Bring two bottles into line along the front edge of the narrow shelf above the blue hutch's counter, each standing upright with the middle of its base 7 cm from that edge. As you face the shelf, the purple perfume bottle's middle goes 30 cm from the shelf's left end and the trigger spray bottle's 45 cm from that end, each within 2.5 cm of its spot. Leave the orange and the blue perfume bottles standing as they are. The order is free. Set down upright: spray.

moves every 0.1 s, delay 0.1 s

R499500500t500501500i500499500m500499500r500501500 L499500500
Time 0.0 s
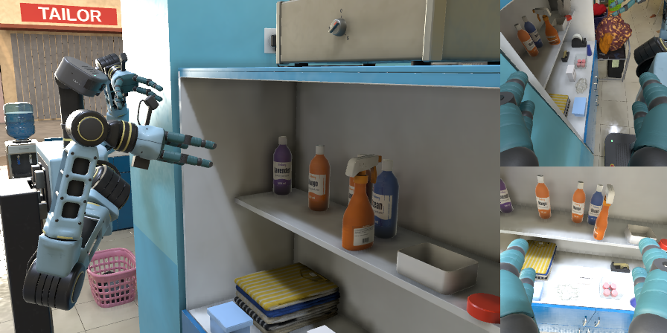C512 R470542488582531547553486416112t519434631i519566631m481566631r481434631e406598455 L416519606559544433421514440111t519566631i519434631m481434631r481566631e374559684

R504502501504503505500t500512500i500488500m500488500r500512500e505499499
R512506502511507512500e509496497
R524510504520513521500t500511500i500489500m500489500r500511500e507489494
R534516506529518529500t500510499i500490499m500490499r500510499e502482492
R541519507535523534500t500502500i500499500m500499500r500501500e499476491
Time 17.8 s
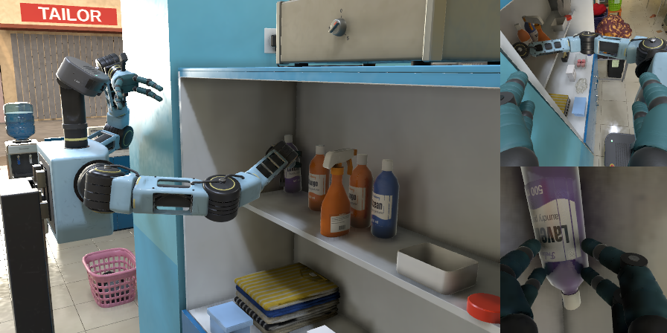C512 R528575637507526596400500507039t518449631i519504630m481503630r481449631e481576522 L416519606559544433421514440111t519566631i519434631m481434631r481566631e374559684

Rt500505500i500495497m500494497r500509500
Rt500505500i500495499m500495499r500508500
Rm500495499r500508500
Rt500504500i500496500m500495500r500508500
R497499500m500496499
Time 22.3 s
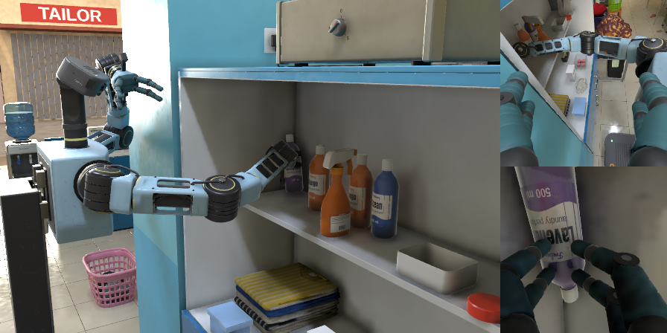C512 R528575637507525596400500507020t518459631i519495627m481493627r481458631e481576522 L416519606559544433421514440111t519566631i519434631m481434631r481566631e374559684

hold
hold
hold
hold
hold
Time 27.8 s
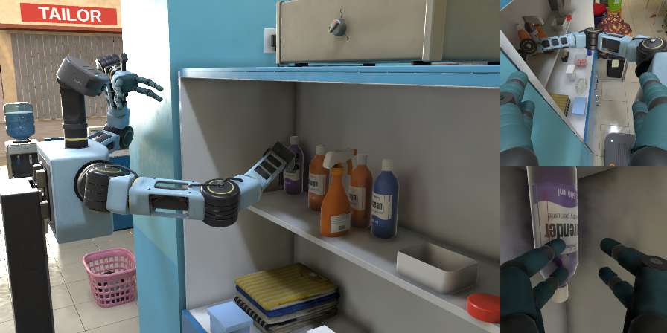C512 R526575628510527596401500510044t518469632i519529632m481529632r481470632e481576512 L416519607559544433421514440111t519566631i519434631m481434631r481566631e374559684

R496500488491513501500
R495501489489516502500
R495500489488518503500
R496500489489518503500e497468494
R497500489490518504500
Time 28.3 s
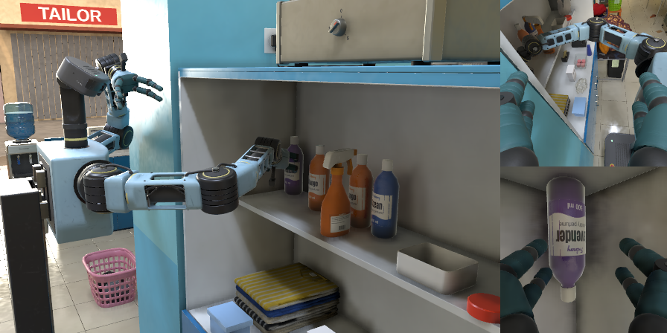C512 R525576624526540588404500529075t518454631i519545631m481546631r481455631e480566506 L416519606559544433421514440111t519566631i519434631m481434631r481566631e374559684

R498500490491515504500
R498500491492513503500
R498500494494510502500
R498499495496507502500
hold
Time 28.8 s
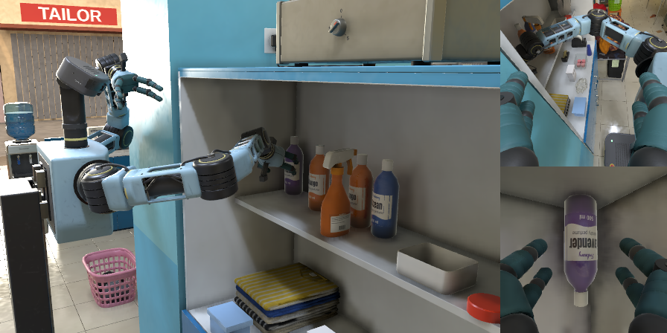C512 R525576620540550577411500546075t518454631i519546631m481546631r481454631e480558505 L416519607559544433421514440111t519566631i519434631m481434631r481566631e374559684

hold
R499500499
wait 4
R499499500
R501500504502501499500
R503501510503503498500
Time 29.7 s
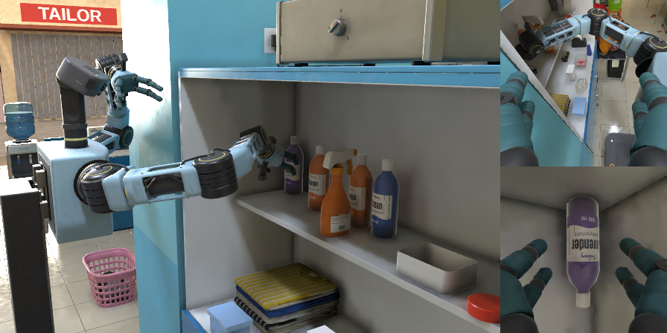C512 R525576620541552575412500548075t518454631i519546631m481546631r481454631e479557506 L416519607559544433421514440111t519566631i519434631m481434631r481566631e374559684

R508503521506504496500
R513504530508505495500
R518504537508505495500
R520504538508504495500
R519502535506503496500e500507539
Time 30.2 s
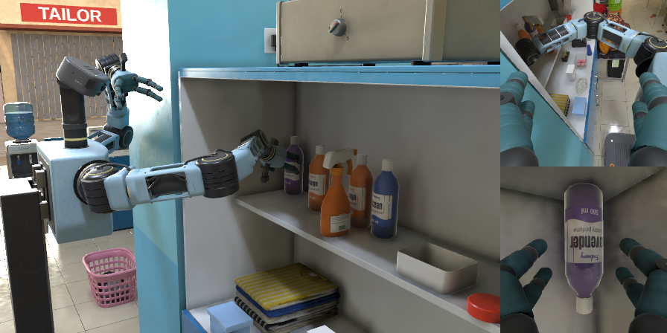C512 R530577628547545576415500552075t518454631i519546631m481546631r481454631e481559513 L416519606559544433421514440111t519566631i519434631m481434631r481566631e374559684

R516502529505502497500t500505500i500496500m500495500r500504500e498504533
R512500521504501497500
R509500514i500496500
R505499508t500505500i500496500m500495500r500504500
Rt500505500i500496500m500495500r500504500
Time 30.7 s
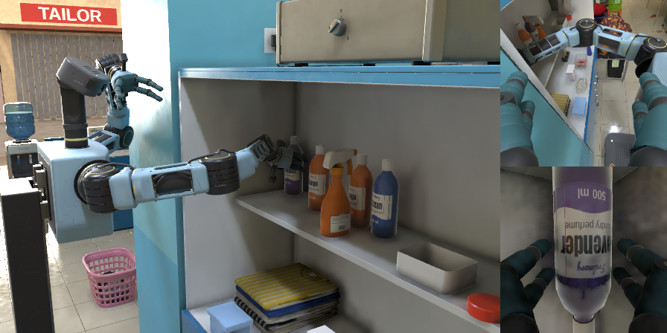C512 R536578640550538578416500554068t518459631i519543631m481542631r481457631e480561525 L416519607559544433421514440111t519566631i519434631m481434631r481566631e374559684

Rt500505500i500496500m500495500r500504500
Rt500505500i500495500m500495500r500504500
Rt500499500i500495500m500500499r500505500
Rt500499500i500495500
Ri500501500r500505500
Rt500506499i500493499m500492500r500507499
Rt500515498i500479496m500479497r500520496
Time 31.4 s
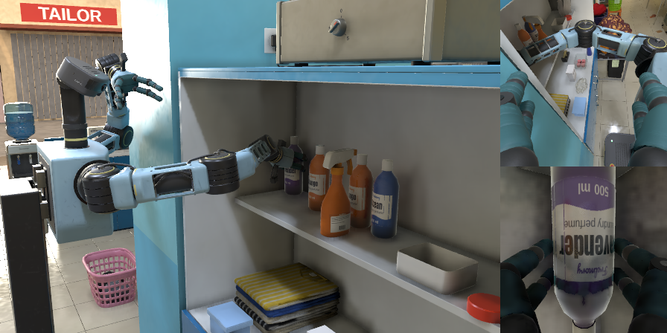C512 R537578641550537578416500554059t518462631i519538631m481538630r481463632e480561526 L415519607559544433421514440111t519566631i519434631m481434631r481566631e374559684

Rt500522495i500467491m500467492r500532491
Rt500523495i500465490m500466491r500534490
R498498498
R498495498t500521495
R498491499
R498488499m500467490
R498487499
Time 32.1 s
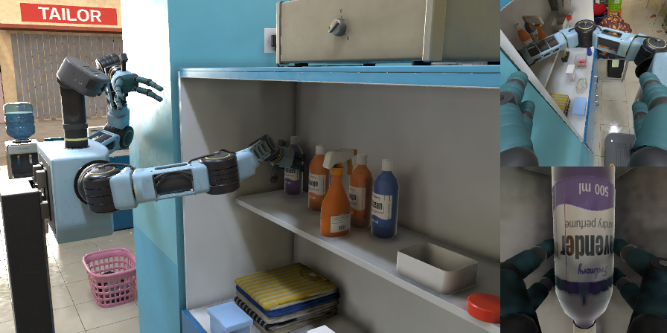C512 R537578641550537578416500554053t518466630i519535631m481535631r481466631e480561526 L416519607559544433421514440111t519566631i519434631m481434631r481566631e374559684

hold
R497493498
hold
R498497498
hold
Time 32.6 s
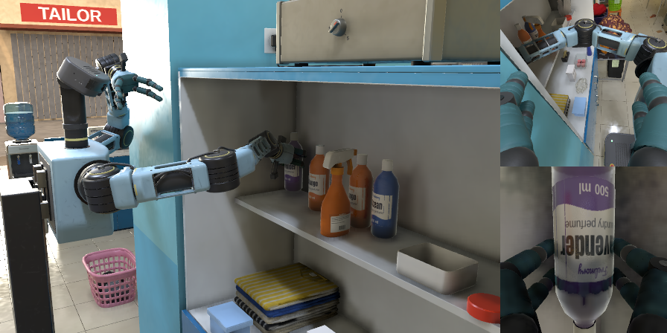C512 R537575641550537578416500554053t518466630i519535631m481535631r481466631e480560526 L416519607559544433421514440111t519566631i519434631m481434631r481566631e374559684

hold
hold
hold
R498498497
hold
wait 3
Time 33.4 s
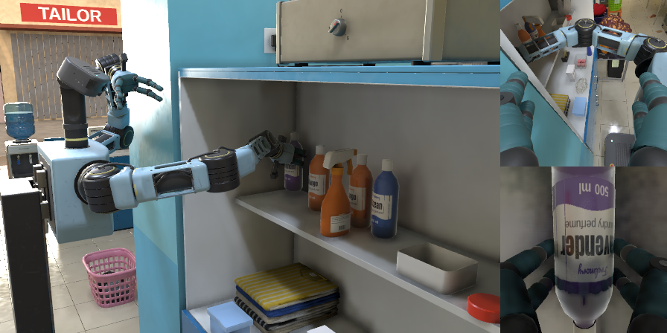C512 R537575640550537578416500554053t518466630i519535631m481535631r481466631e480560526 L416519607559544433421514440111t519566631i519434631m481434631r481566631e374559684

R494498492500501500500
R489498484500503500500
R481498472500505500500
R475498461501507500500
R471498449501509500500e500500452
R471499440500511500500
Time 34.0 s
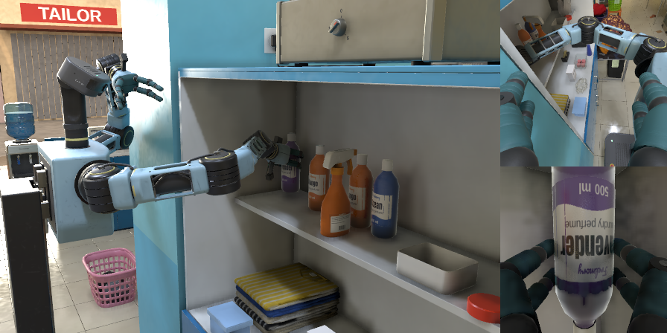C512 R533575634554537576418500558053t518466630i519535631m481535631r481466631e481560519 L416519607559544433421514440111t519566631i519434631m481434631r481566631e374559684

R475498433500512500500
R483499429500512500500
R494499428500512500500
R504499428500511500500e483505447
R512499430500510501500e480504450
